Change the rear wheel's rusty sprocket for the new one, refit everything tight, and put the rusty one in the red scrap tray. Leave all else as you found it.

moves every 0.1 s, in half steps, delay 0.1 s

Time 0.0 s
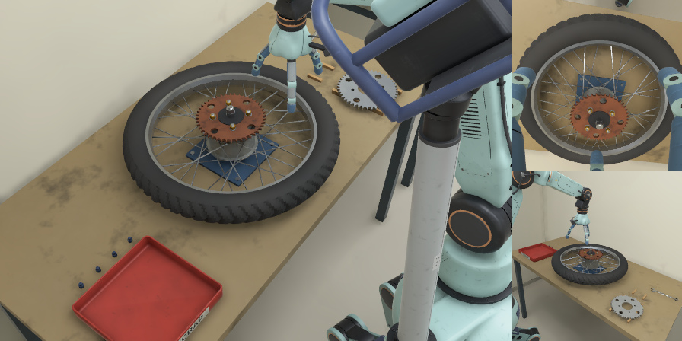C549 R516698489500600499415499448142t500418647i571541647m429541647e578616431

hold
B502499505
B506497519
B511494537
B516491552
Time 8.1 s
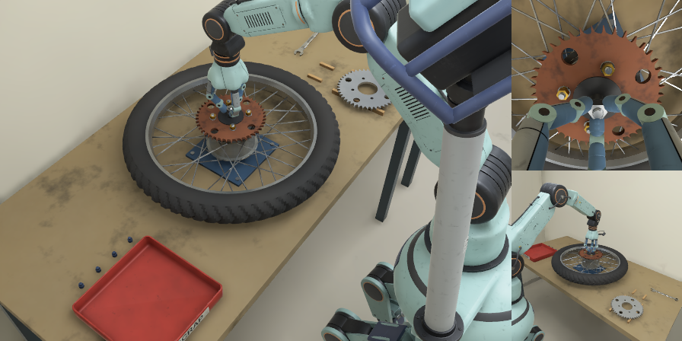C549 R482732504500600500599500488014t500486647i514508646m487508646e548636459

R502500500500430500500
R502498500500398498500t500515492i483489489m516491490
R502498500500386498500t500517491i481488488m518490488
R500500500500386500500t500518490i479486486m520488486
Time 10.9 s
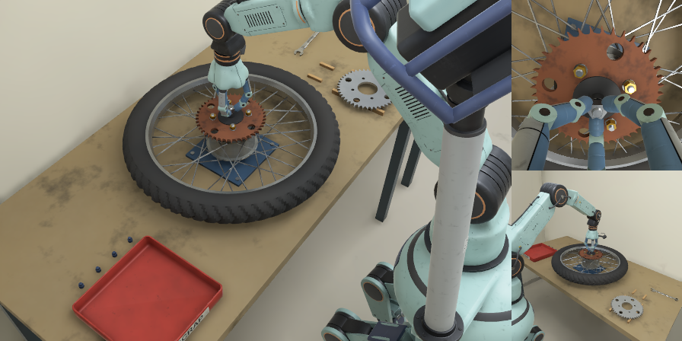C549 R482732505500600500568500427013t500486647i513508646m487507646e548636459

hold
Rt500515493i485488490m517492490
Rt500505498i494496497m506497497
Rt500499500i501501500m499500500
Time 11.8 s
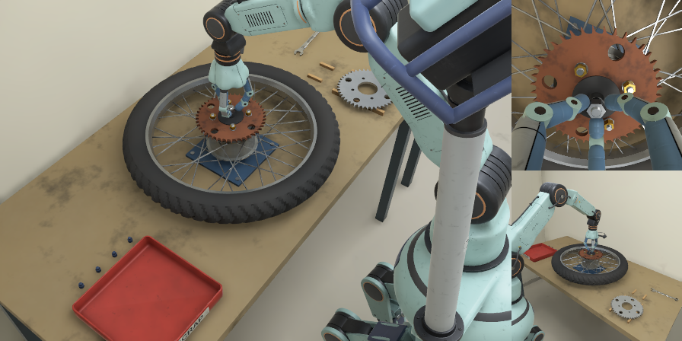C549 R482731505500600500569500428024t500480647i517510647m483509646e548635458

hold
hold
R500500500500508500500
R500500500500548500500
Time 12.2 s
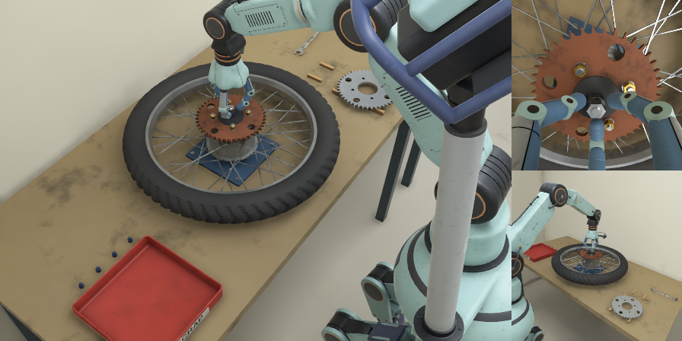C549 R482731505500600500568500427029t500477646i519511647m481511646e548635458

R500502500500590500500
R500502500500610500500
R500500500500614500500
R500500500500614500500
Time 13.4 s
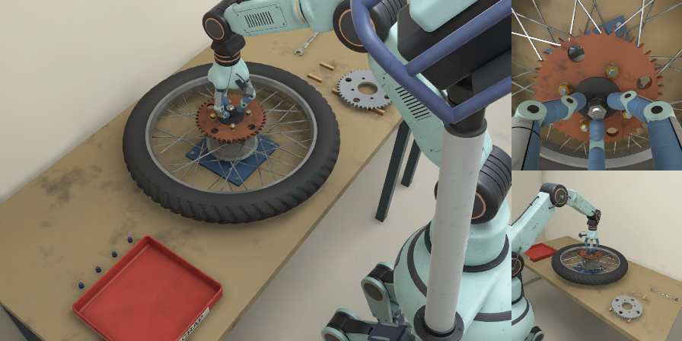C549 R482732504500600500400500509029t500477646i519511647m481511646e548636458

R500500500500614500500
R500500500500614500500
R498500500500614502500
R500500500500614502500
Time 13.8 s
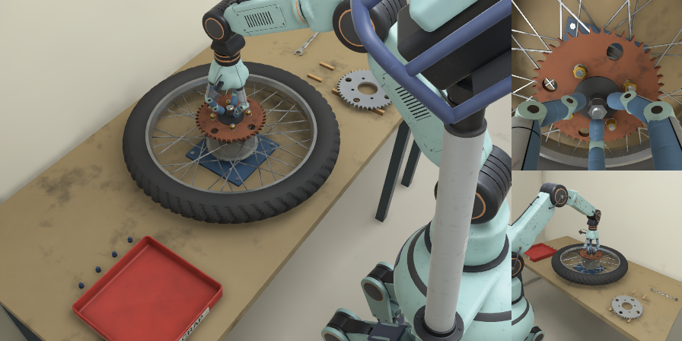C549 R482732505500600500443500582029t500477646i519511647m481511646e548636458

R500500500500614500500
R500500500500614500500
R500500500502616502500
R500500500502614502500
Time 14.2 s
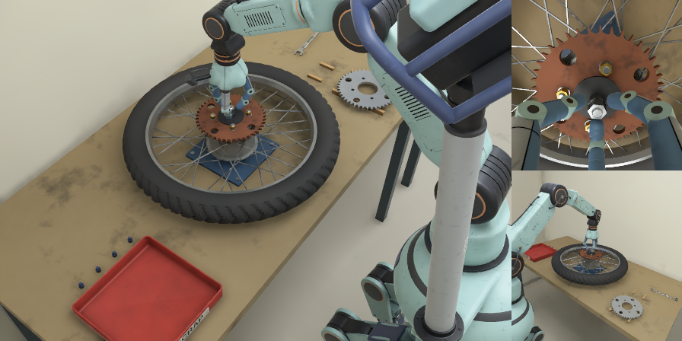C549 R482732505500600500526500597029t500477646i519511647m481511646e548636459

R500500500500616500500
R500500500500614500500
R500500500500606502500
R500500500500566502500
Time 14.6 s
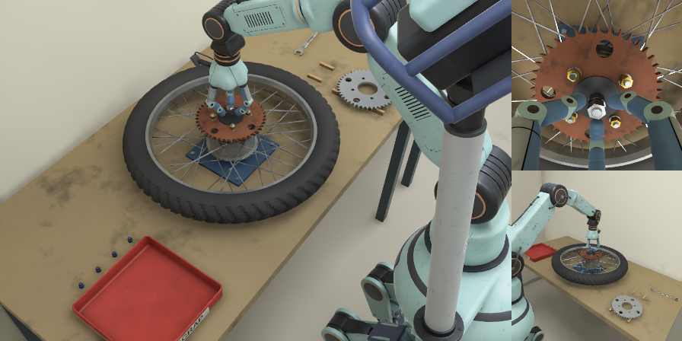C549 R482732505500600500590500543029t500477646i519511647m481511646e548636459

R500500500500524500500
R500500500
hold
Rt500505500i496498500m503498500
hold
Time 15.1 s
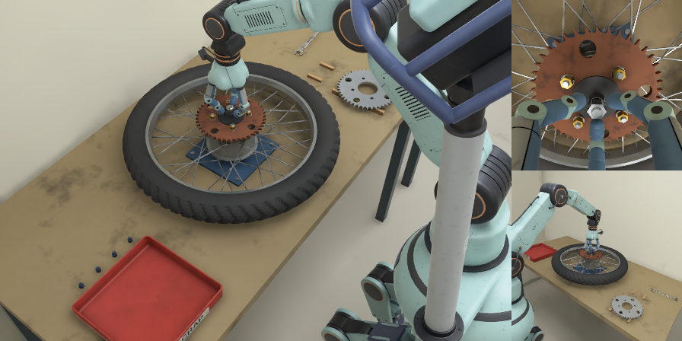C549 R482732505500600500597500524029t500477646i519511647m481511646e548636459

Rt500505500i496498500m503498500
Rt500505500i496497500m504498500
Rt500505500i496497500
Rt500499500i496497500m504498500
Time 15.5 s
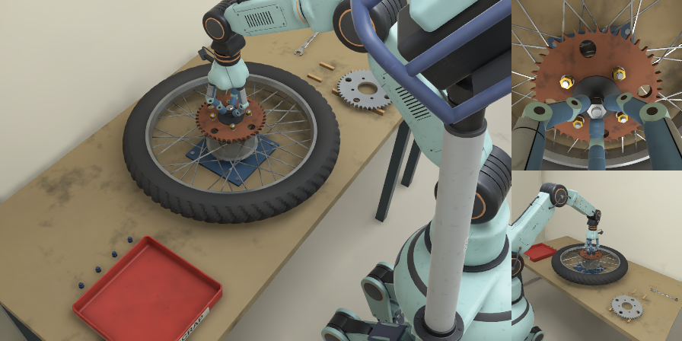C549 R482732505500600500597500524019t500483647i515509647m484509646e548636458

Rt500499499i500500499m504498500
Rt500502499i498499499m500499500
Rt500509497i490495495m507496496
Rt500513495i484491492m513493492
R500500500500492500500t500513494i484491491m514492491
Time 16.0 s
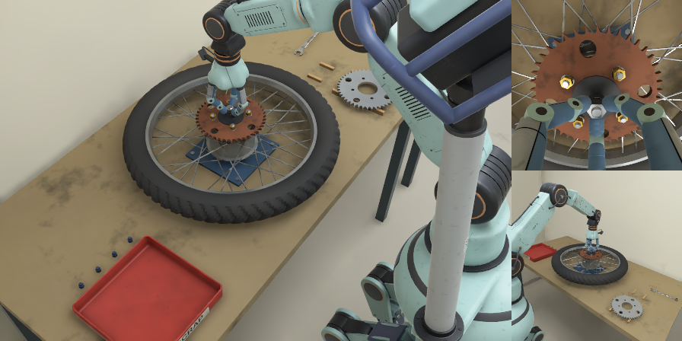C549 R482732505500600500597500524015t500485647i513508647m487508646e548636458

R500500500500452500500m513492492
R500500500500408500500
R500498500500388498500i484490491m514493492
R500498500500386498500t500514493i483489489m517492490
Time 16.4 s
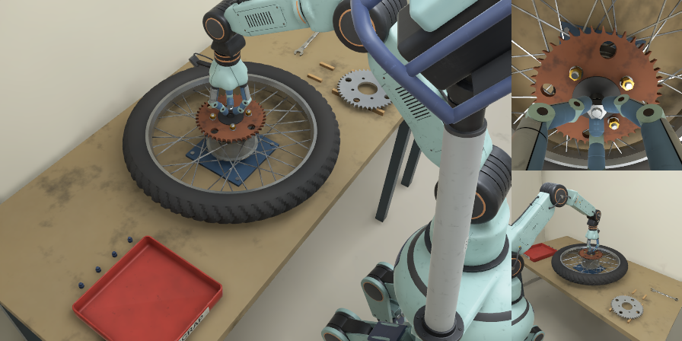C549 R482732505500600500576500565014t500485646i513508646m487507646e548636458

R500500500500386500500t500516492i481488488m518491489
R500500500500384500500i480487487m519490488
R500498500500384498500
R500498500500386498500
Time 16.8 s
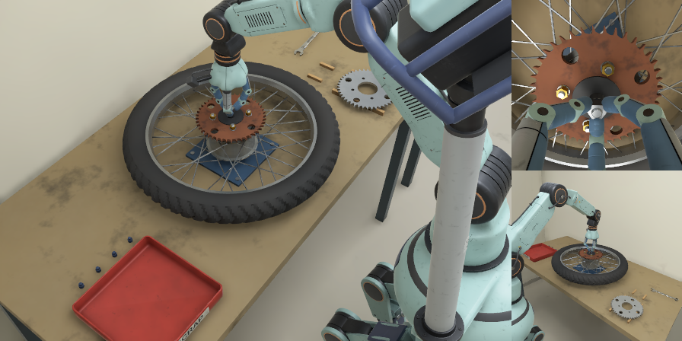C549 R482732505500600500499500600013t500486646i512508646m487507646e548636458

R500500500500384498500
R500500500500384498500
R500498500498384498500
R500498500498384498500
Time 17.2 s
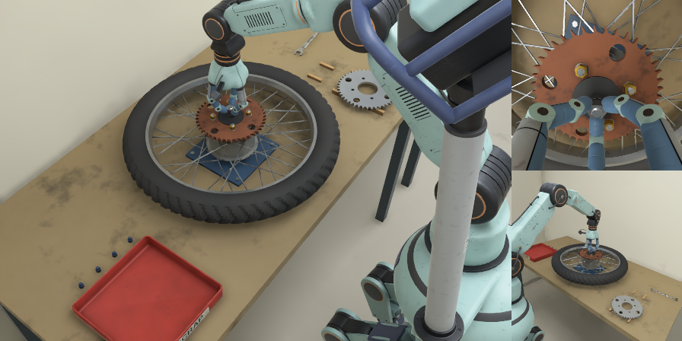C549 R482732505500600500423500563013t500486646i512508646m487507646e548636458

R500500500500386500500
R500500500500386500500
R500498500500386500500
R500500500500384498500m520491488
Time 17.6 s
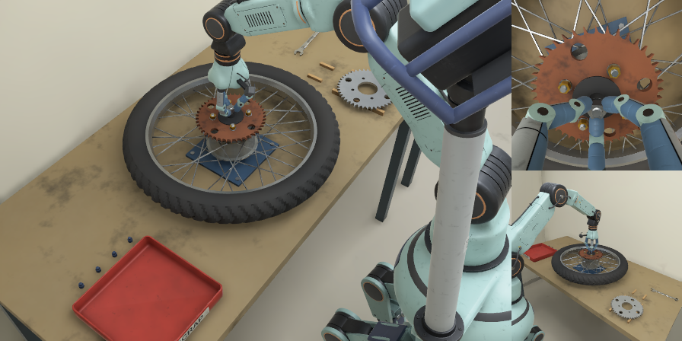C549 R482732505500600500402500482013t500486646i512508646m487507646e548636459

R500500500500386498500
R500500500500386500500
R500500500500384500500
R500498500500384498500
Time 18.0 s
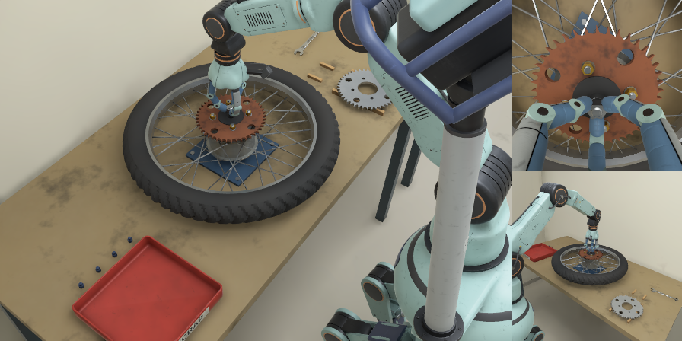C549 R482731505500600500450500413013t500486646i512508646m487508646e548636459

R500500498500384498500
R500500498500384500500
R500500500500386500500
R500500500500392500500
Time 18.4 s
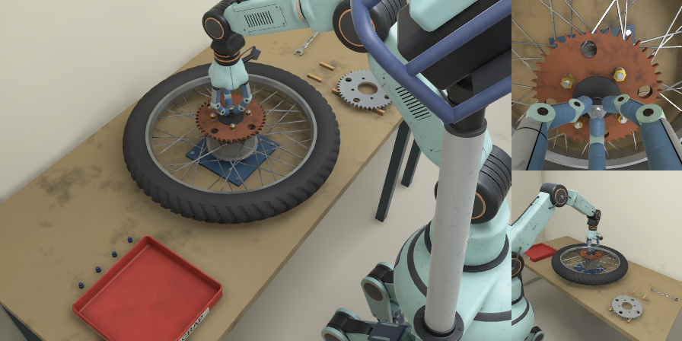C549 R482731505500600500535500406013t500486646i512508646m487508646e548636458

R500500500500432500500
hold
R500500500500496500500t500514493i483489489m516493491
Rt500512494i486491492m514495493
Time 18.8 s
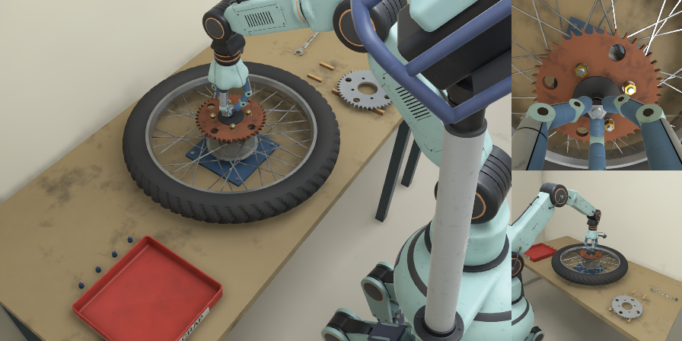C549 R482731505500600500569500428013t500486646i512508646m487508646e548636458

hold
Rt500509496i489493494m510496495
Rt500503499i496497498m504498499
R500498500t500499500i501500500m499500500
Rt500497500i502501500m497501500
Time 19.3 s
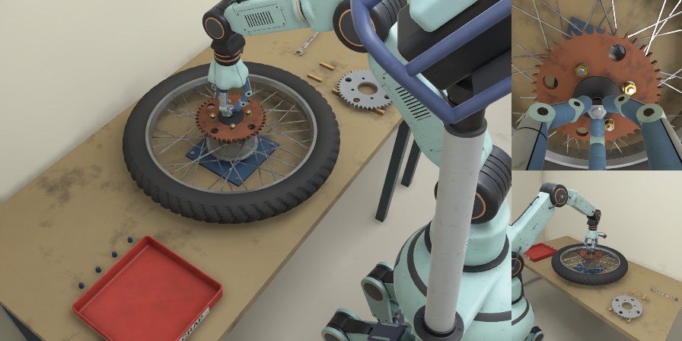C549 R482731505500600500570500428015t500485647i513508647m487508646e548636458

R500500500500508500500t500495499i504502499m496502499
R500500500500548500500t500494500i506503500m494503500
R500502500500592500500i505502500m496502500
R500502500500612500500i503501500
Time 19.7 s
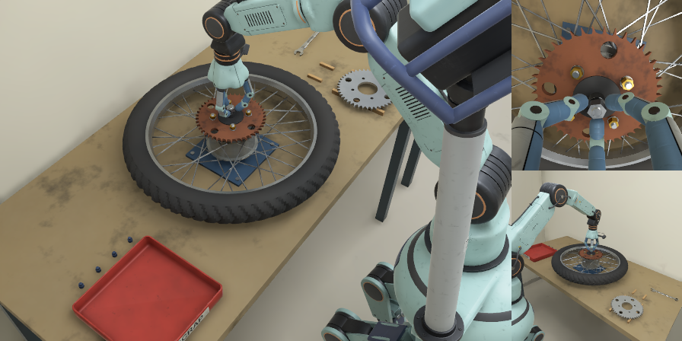C549 R482731505500600500549500413026t500479646i518511647m482510646e548636458

R500500500500614502500
R500500500500614502500
R500500500500614500500
R500500500500616500500
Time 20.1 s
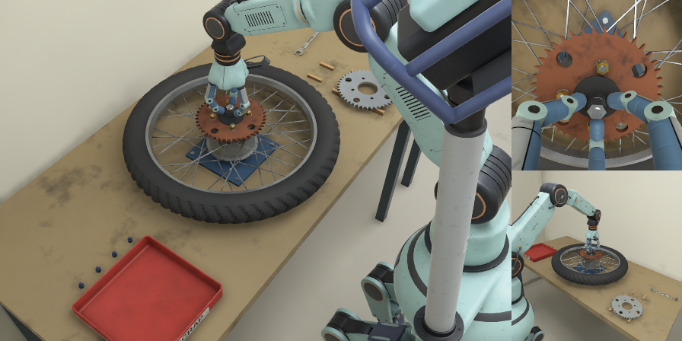C549 R482731505500600500466500406029t500478647i520511646m481511646e548636458

R500500500500616500500
R500500500500614500500
R500500500500614502500
R500500500500614502500
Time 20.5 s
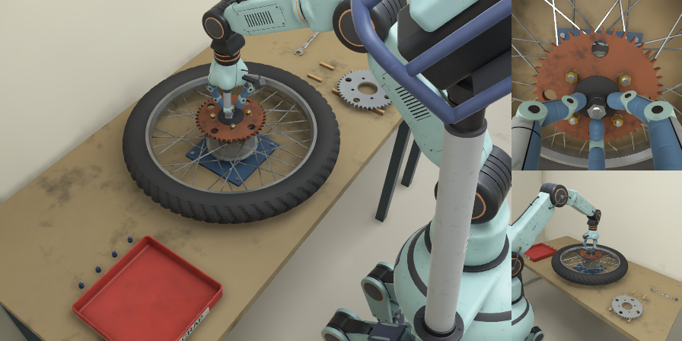C549 R482731505500600500406500466029t500478647i520511646m481511646e548636459

R500500500500614500500
R500500500500616500500
R500500500500616500500
R500500500500614502500
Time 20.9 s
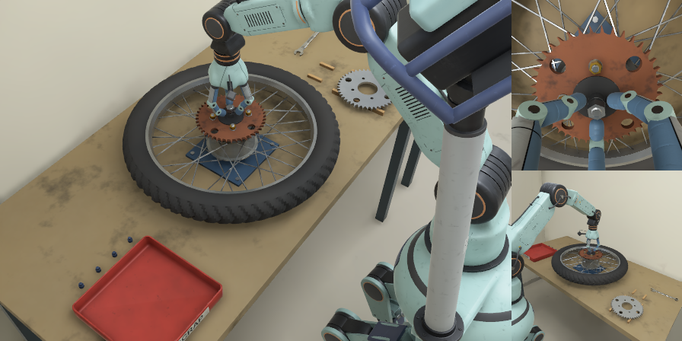C549 R482731505500600500414500550029t500478647i520511646m481511646e548636458

R500500500500614502500
R500500500500616500500
R500500500500616500500
R500500500502614502500
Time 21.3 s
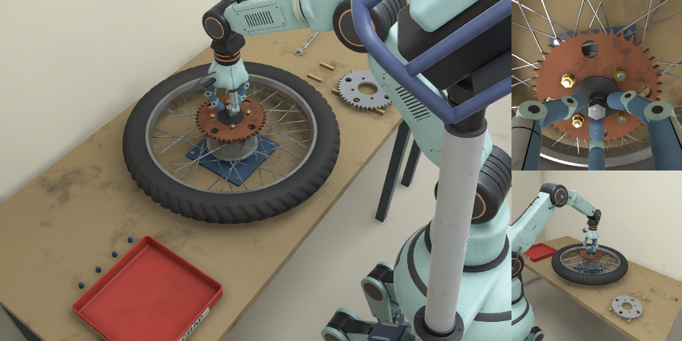C549 R482731505500600500483500599029t500478647i520511646m481511646e548636459

R500500500502614502500
R500500500500614502500
R500500500500616500500
R500500500500614500500
